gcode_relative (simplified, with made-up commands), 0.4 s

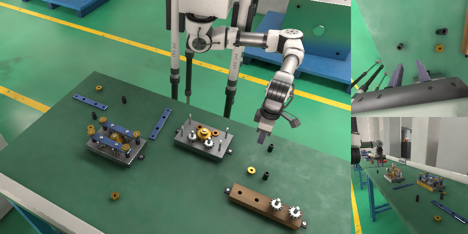R 578 332 87, 0 0 -100, 99 -14 0, 34. Base. Camera 1297 241 887, -65 -22 -73, -31 95 -1

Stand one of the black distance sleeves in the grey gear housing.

G91 G1 X-11.4 Y35.8 Z-22.7 A-0.2 B-0.1 C-0.9 S34.0
